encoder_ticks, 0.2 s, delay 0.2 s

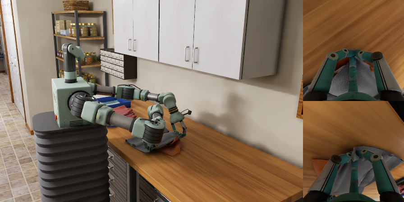R joints 72 44 -81 115 -129 100 119, 433 -161 40, -3 18 -98, -17 97 18, 7, tips 0 -2 146, 11 8 146, -14 12 146. L joints 81 -4 -85 45 -117 72 -57, 672 -114 68, 26 -37 -89, 4 -92 39, 0, tips 0 11 145, 7 -2 143, -3 -4 142. Torso joints 479. Base. Camera -171 -1560 765, 38 88 -28, 92 -39 1
2866,2553,1130,3361,576,3190,3397,7,0,-2,146,11,8,146,-14,12,146,2968,2004,1085,2557,715,2863,1400,0,0,11,145,7,-2,143,-3,-4,142,479,0,0,2048

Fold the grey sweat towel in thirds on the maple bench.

2865,2554,1130,3363,576,3191,3398,0,0,-15,145,14,8,144,-15,9,143,2968,2003,1085,2556,714,2862,1400,0,0,20,145,15,-8,144,-14,-8,144,479,0,0,2048
